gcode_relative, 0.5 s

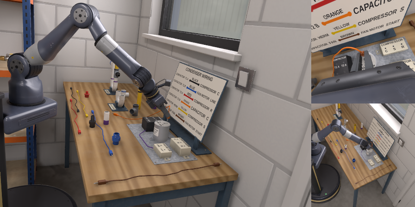R 272 -627 132, 44 -47 -76, -73 -68 0, 11. Base. Camera -786 -927 517, 90 31 -30, 36 -93 12

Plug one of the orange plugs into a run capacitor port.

G91 G1 X2.6 Y1.8 Z-6.5 A0.0 B0.0 C0.0 S0.0
